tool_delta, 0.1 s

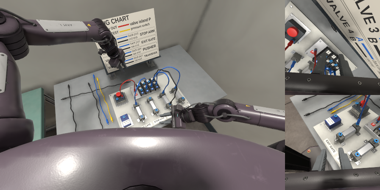R 108 567 147, -70 71 6, 9 0 100, 28. L -127 528 483, 25 97 6, 34 -15 93, 28. Base. Head 0 62. Camera 1564, 0 88 47, 100 0 0

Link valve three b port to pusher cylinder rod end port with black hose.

R538475523510500490503 L536485475499517510503 B500500500 E499500
